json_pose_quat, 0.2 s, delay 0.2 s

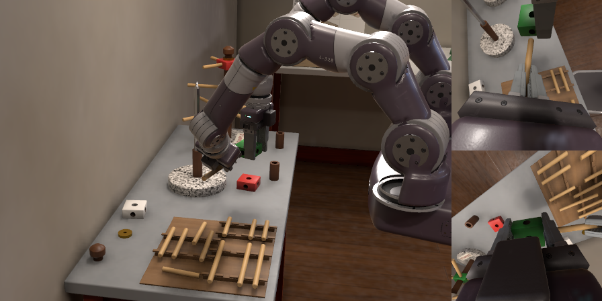R 479 -102 188, 0 0 -100, 10 100 0, 57. L 514 17 190, 15 -73 -67, -94 10 -32, 11. Base. Camera -26 1217 763, 38 -84 -38, -91 -41 1
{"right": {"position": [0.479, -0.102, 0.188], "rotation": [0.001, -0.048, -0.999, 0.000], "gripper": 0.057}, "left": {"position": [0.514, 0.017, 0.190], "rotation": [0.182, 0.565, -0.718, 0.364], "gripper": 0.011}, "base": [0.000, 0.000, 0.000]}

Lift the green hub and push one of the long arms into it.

{"right": {"gripper": 0.047}, "left": {"position": [0.514, 0.015, 0.190], "rotation": [0.182, 0.566, -0.717, 0.364], "gripper": 0.000}}
